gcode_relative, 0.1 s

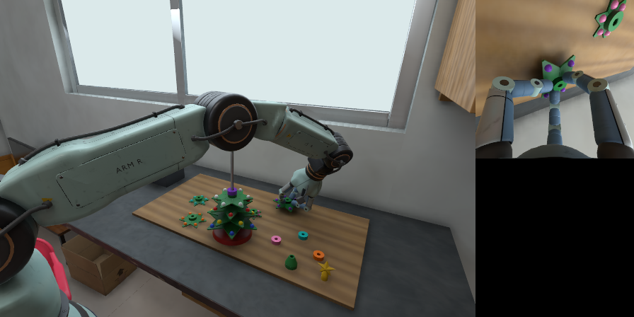R 652 -115 43, 12 50 -86, 21 83 51, 21, tips 0 -12 132, 19 12 148, -18 10 147. Base. Camera -35 -435 482, 73 58 -36, 62 -78 0

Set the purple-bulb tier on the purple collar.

G91 G1 X-6.6 Y-0.2 Z15.9 A0.0 B0.0 C0.0 S5.2
